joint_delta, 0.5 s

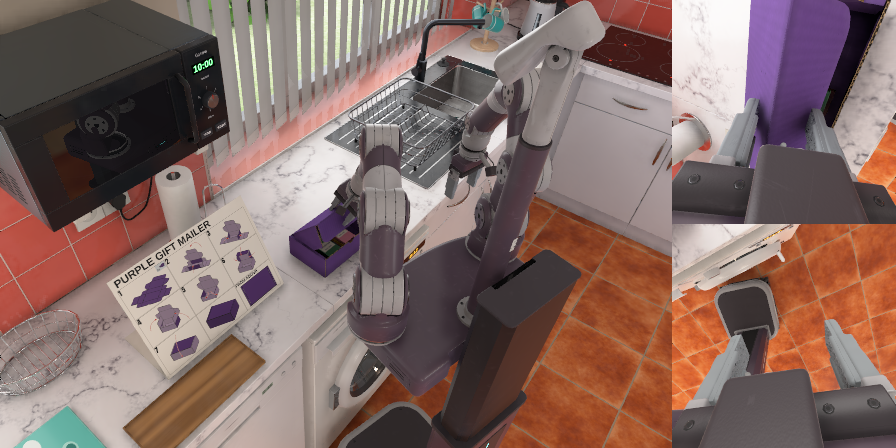R joints 31 -11 26 129 2 33 -32, 275 -313 1181, 7 -2 -100, -1 -100 1, 80. L joints -38 33 27 88 -54 24 7, 483 -46 1068, 42 9 -90, -89 -17 -43, 50. Torso joints 878. Base. Camera -424 696 2137, 57 -45 -69, -61 -79 2

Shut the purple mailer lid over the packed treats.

R500500500500500500500500 L449442697415221541819488 B500500500
